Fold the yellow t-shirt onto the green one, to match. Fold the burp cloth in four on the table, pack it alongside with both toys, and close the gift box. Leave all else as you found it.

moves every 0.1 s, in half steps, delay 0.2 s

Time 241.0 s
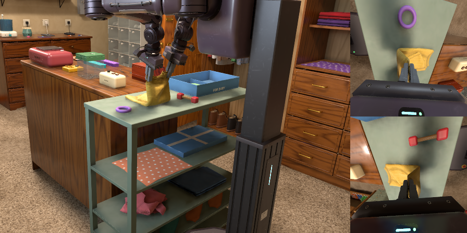C519 R494586634471595510568527432004e571503672 L474586614491595529432473568004e439507534

R467506535491500489500 L467506535491500489500
R468512533491500489500 L470510535489500491500
R471516533491500489500 L470516532489500491500
R472518532489500491500 L472520529489500491500
R475522529491500492500 L474522527492500491500
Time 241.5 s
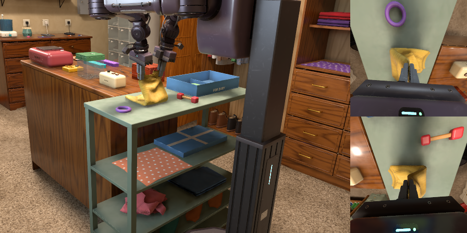C519 R485588644481598500570513430004e566504670 L464588624500598519430486570004e441507541

R476524527492500491500 L476524527492500491500
R479524524492500491500 L479526524491500492500e522500551
R487516515494500495500 L487516515494500495500e517494539
hold
R504498498
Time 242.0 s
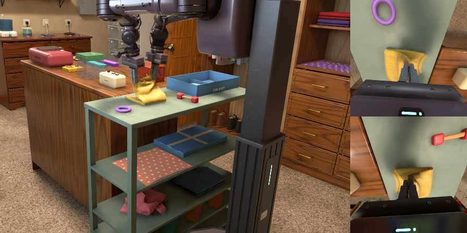C519 R478595652490599491570501429004e557506666 L457595632509599511430499571004e445508552

hold
hold
hold
L500500500
R502502501
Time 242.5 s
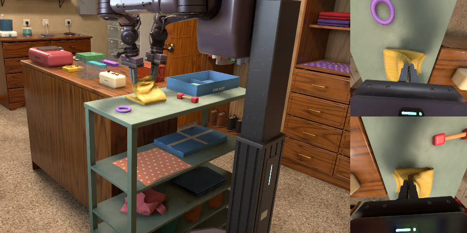C519 R478595652489599491570501429004e556507665 L457595632509599511430499571004e445508553

hold
L503498497
hold
hold
hold
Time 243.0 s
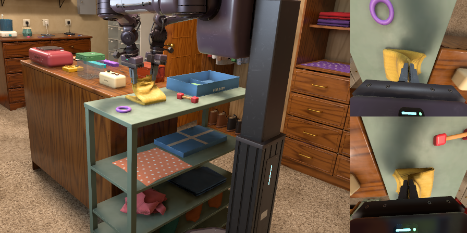C519 R477596653489599491570501429004e556507665 L457595632509599511430499571004e446508553

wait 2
Le504480511
Le504462517
Le507456517
Le508456518
Le513458519
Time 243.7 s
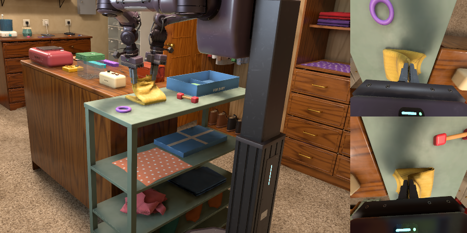C519 R477596653490599491570501429004e556507665 L457596632509599511430499571004e446503554

Re491496495 Le516460522
R501498498498500499500 L501500498498500499500e516464522
R495506506495500493500 L495508506494500495500e522488535
R492524512489500488500 L489522512488500489500e529520549
R488528516486500485500 L486528517486500485500
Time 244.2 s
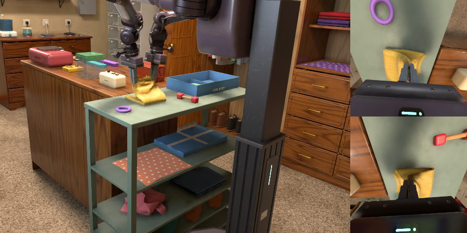C519 R477595653490599491570501429004e556506665 L457595633509599511430499571004e448491558

R488534514488500487500 L488532514488500487500
R493534508489500488500e435512441 L492534506488500489500
R497530503489500491500e435516435 L497532503489500491500
R500526503491500492500e437526424 L500528500491500492500
R504528498492502491500e437536411 L501528498491500492500
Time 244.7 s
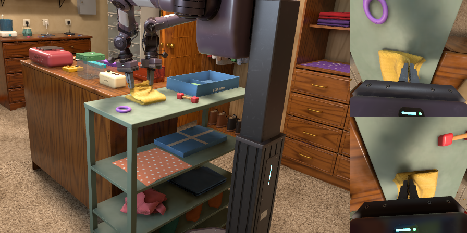C519 R474604657502598479570484430004e541509654 L453604637521598499431516570004e457499571

R501522498495502493500e455536424 L501524498492500493500
R500514497497500497500e477530453 L503520497495500496500e543550527
R507508495 Le528536516
L505502494
hold
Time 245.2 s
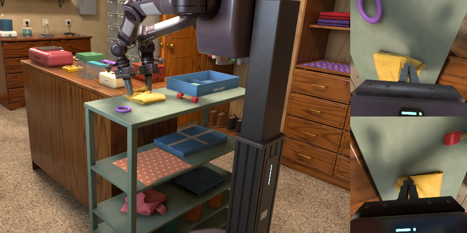C519 R473611658508596473568474431004e529517637 L452611637527596492432525569004e467510580

R511498496498500499500
hold
hold
L504498495500500497500
hold
